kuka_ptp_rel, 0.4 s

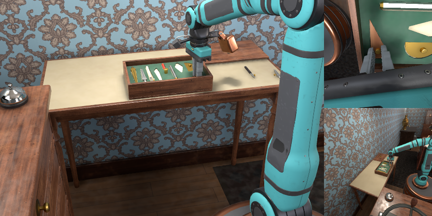R joints 8 -1 117 0 65 86, 605 -81 57, 0 0 -100, 100 -9 0, 16. Camera -411 651 688, 74 -42 -53, -50 -87 -2

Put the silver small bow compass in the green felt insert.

PTP_REL {A1 -0.03, A2 -0.39, A3 -0.76, A4 0.00, A5 1.14, A6 0.04}
GRIP(25.6)
